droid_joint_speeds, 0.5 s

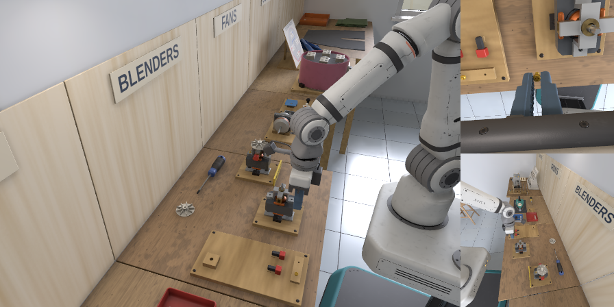R joints -42 8 125 0 47 31, 349 263 121, 0 0 -100, 18 -98 0, 8. Torso joints 386. Camera 185 915 695, 41 -73 -55, -87 -49 0

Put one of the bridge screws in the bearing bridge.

[0.27, -0.05, 0.04, 0.00, 0.00, -0.26, 1.00, 0.000]
